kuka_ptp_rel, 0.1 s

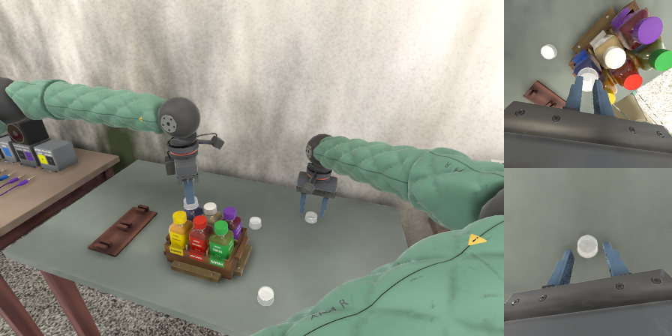R joints -52 127 41 96 110 -72 30, 799 -454 37, 0 0 -100, 0 100 0, 50. L joints 107 16 -89 108 -74 90 36, 607 -149 156, 0 0 -100, -83 -55 0, 18. Torso joints 460. Camera 135 -451 556, 83 24 -50, 29 -96 2

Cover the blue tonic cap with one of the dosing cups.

R: PTP_REL {A1 -0.35, A2 0.07, A3 -0.14, A4 -0.02, A5 -0.14, A6 0.44, A7 0.04}
L: PTP_REL {A1 -0.16, A2 0.06, A3 -0.13, A4 0.16, A5 -0.20, A6 -0.14, A7 0.06}
